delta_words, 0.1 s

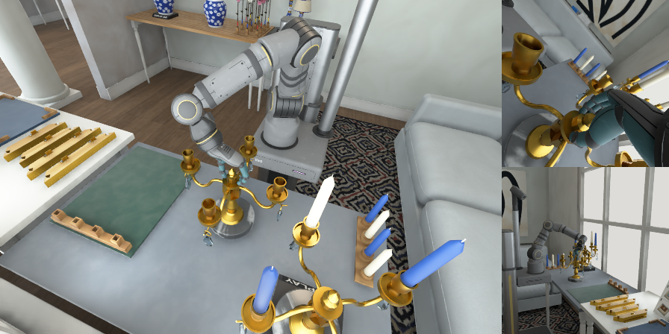R -19 466 431, 0 100 0, 93 0 -37, 33, tips 13 16 105, 20 62 105, 6 63 105. Base. Camera 656, 5 70 71, 100 -7 0

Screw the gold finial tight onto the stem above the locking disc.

R left 1 tipaway 0 close 4t500503500i500498500m500497500 B500500500
